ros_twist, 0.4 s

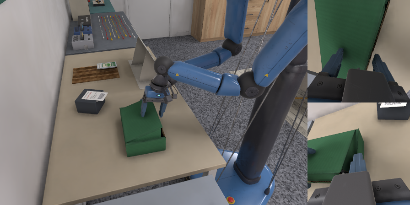R 518 -135 886, 84 16 -52, 9 -98 -15, 0. L 510 -6 909, 22 -1 -98, -97 4 -22, 72. Base. Camera 688 701 1492, -21 -78 -58, -96 26 -1

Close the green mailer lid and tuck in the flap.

right_twist: {linear: {x: 0.000, y: 0.000, z: 0.000}, angular: {x: 0.00, y: 0.00, z: 0.00}}
right_gripper: {position: 0.000}
left_twist: {linear: {x: -0.032, y: 0.002, z: -0.044}, angular: {x: 0.04, y: 0.40, z: 0.00}}
left_gripper: {position: 0.071}
cmd_vel: {linear: {x: 0.000, y: 0.000}, angular: {z: 0.000}}
